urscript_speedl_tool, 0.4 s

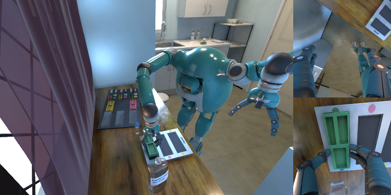R 17 642 539, 3 100 -1, 97 -3 23, 44, tips 0 -37 145, 12 24 146, -12 25 147. L 411 386 430, 0 100 0, -68 0 73, 126, tips 0 75 145, 12 -74 147, -12 -74 147. Base. Camera 689, -1 53 85, 100 2 0

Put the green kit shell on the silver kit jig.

speedl(in_tool([-0.001, 0.002, 0.005, -0.06, -0.01, 0.00]), a=5) # right
rq_move(195) # right
set_thumb([0.000, 0.000, 0.000]) # right
set_index([0.000, 0.000, 0.000]) # right
set_middle([0.000, 0.000, 0.000]) # right
speedl(in_tool([0.000, 0.000, 0.000, 0.00, 0.00, 0.00]), a=5) # left
rq_move(0) # left
set_thumb([0.000, 0.000, 0.000]) # left
set_index([0.000, 0.000, 0.000]) # left
set_middle([0.000, 0.000, 0.000]) # left
set_base([0.000, 0.000, 0.000])
